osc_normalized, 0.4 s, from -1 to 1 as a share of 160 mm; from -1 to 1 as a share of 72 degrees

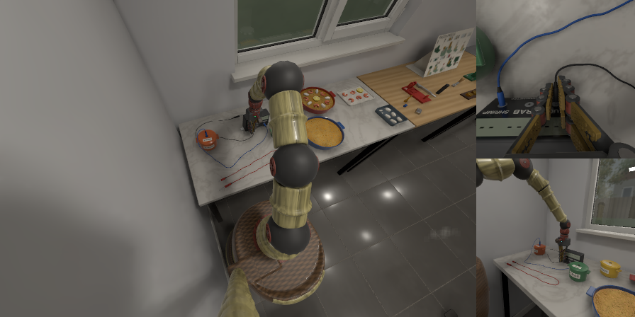R 657 -203 46, 0 0 -100, 2 100 0, 9. Camera 41 163 887, 46 -20 -86, -39 -92 0

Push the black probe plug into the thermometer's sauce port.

[0.065, -0.006, 0.012, 0.001, -0.012, 0.004, 0.99]
